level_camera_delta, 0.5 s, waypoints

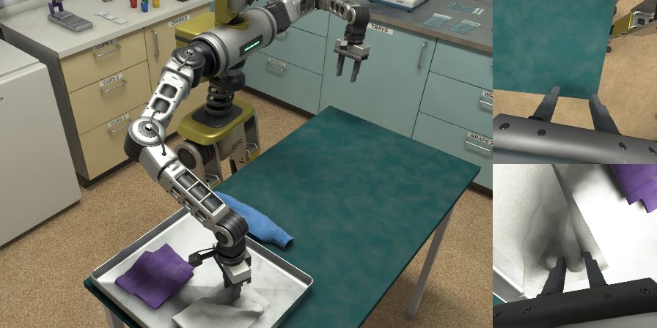R -28 977 750, 0 100 0, -47 0 88, 31. L 356 800 1529, -7 99 -8, -69 1 72, 51. Base. Camera 1003, 0 62 79, 100 -1 0

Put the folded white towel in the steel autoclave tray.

R496501508499500500482 L500500500500500499500 B500500500
